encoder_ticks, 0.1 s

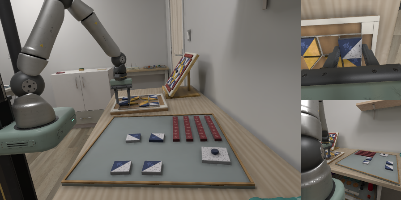R joints -34 23 2 123 -1 34 125, 379 245 56, 0 0 -100, -100 -3 0, 51. Torso joints 471. Base. Camera 502 -781 337, 2 96 -27, 100 -4 -7
1658,2312,2068,3442,2037,2439,3472,51,471,0,0,2048

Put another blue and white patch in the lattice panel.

1651,2323,2061,3442,2041,2429,3492,49,471,0,0,2048
